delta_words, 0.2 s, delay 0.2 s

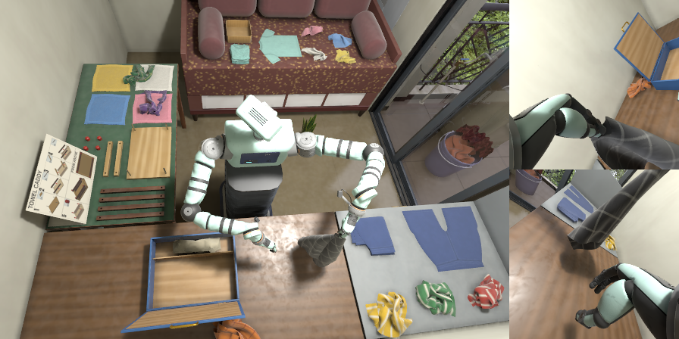R 192 1407 294, 0 100 0, 91 0 -41, 41, tips 13 13 104, 18 66 105, 4 66 105. L 454 1105 289, -6 99 -16, 32 17 93, 0, tips 8 -38 105, 17 -34 102, 8 -45 109. Base. Camera 1580, 8 89 45, 100 -9 0

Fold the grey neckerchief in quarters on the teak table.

R up 1 away 1 tipaway 2 cw 3 tipright 3 open 4t500498500i500502500m500502500 L left 5 up 1 near 1 ccw 4 open 1t507482493i498506497m496514493 B500500500
